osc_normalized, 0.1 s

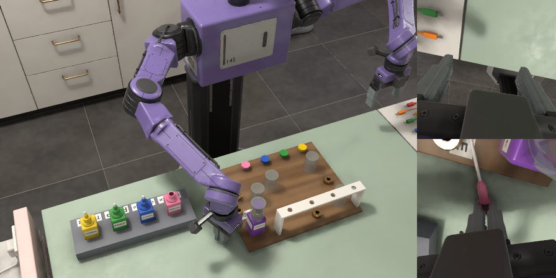R 623 -322 874, -1 1 -100, 92 39 0, 9. L 432 339 981, 0 0 -100, 0 -100 0, 94. Base. Camera 1214 -629 1971, -62 28 -73, 41 91 0

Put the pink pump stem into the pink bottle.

[0.001, 0.001, 0.063, 0.000, 0.000, 0.000, 1.00, 0.000, 0.000, 0.000, 0.000, 0.000, 0.000, -1.00, 0.000, 0.000, 0.000]
